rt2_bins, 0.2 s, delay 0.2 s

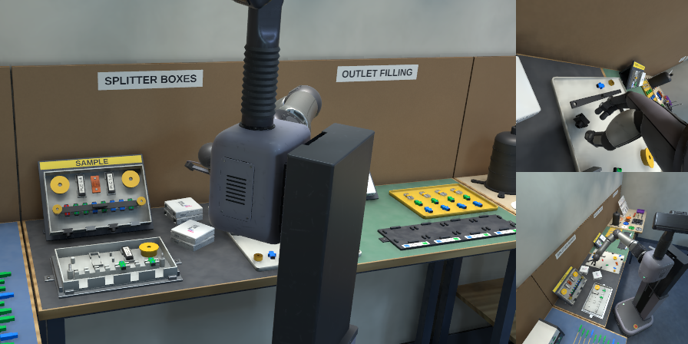R 346 -479 62, -1 1 -100, -26 -97 -1, 30, tips 13 18 104, 20 60 105, 5 61 105, -8 34 55. Base. Camera -486 1126 857, 40 -85 -36, -89 -44 6

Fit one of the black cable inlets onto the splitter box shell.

0 128 128 127 128 128 128 162 128 128 128 128 128 128 128 128 128 128 128 128 128 128 128
